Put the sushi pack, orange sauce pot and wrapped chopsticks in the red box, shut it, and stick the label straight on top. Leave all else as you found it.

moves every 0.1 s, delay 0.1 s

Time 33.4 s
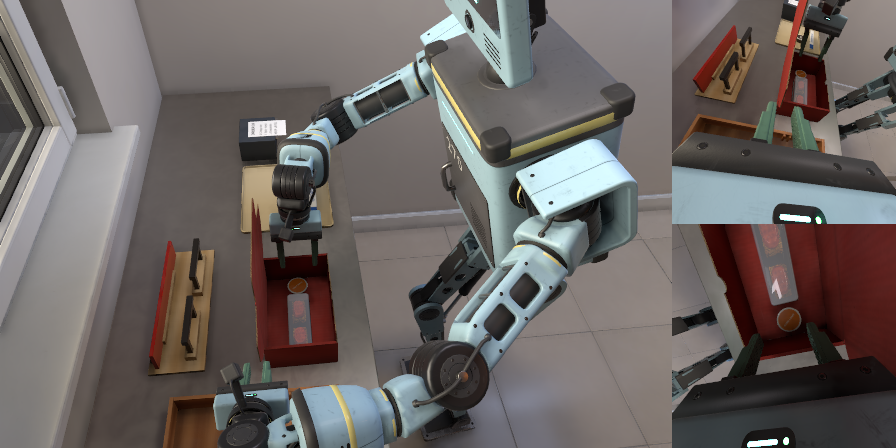C547 R476739442502597477400499490062e496702528 L461711363491550586599500510022e538683344

R499495531482500498500
R499498536485501498500
R500502543488501499500
R501504547491500499500
R502506551493500499500
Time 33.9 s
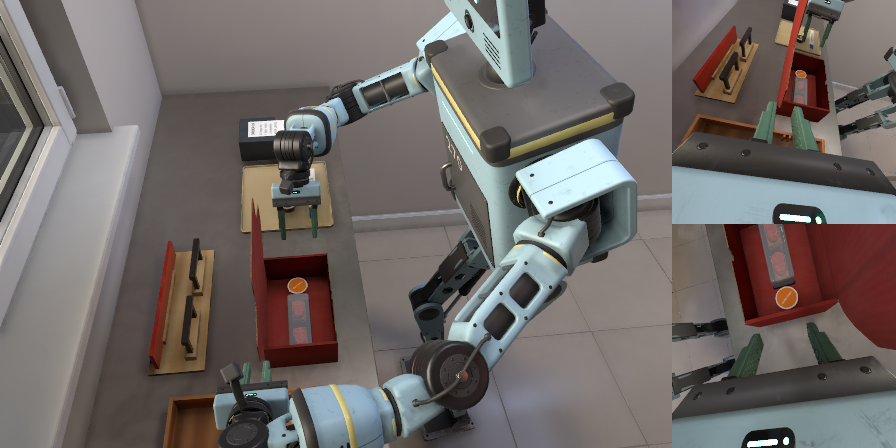C547 R475737461504586450400499492062e506707556 L461711363491550586599500510022e538683344

R502507552493500499500
R502507553493500499500
R502507553494500500500
R502507552494501500500
R501507552493501499500
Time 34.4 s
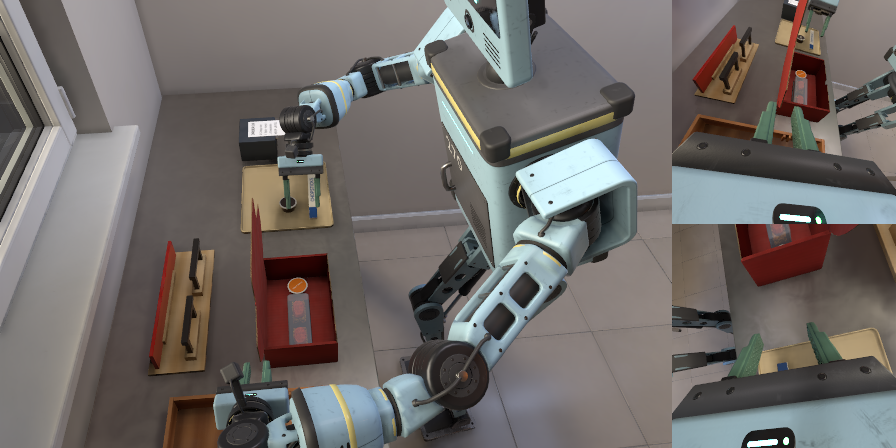C547 R477741490505579439400499492062e523702583 L461711363491550586599500510022e538683344

R501507553493500499500
R501506553494500499500
R501506552494500500500
R502507551494500500500
R502508549494500500500
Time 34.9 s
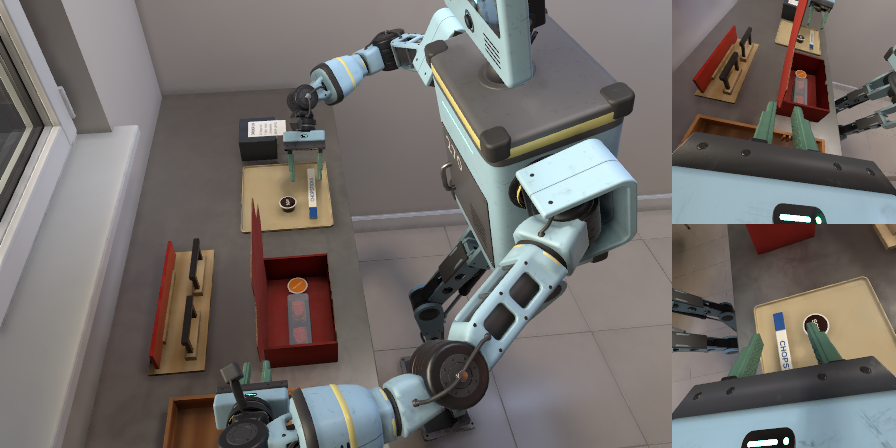C547 R478745519505571430400500493062e538690599 L461711363491550586599500510022e538683344

R501510538494500500500
R502513521496500499500
R502514505498500499500
R501513494499500500500
R501509492
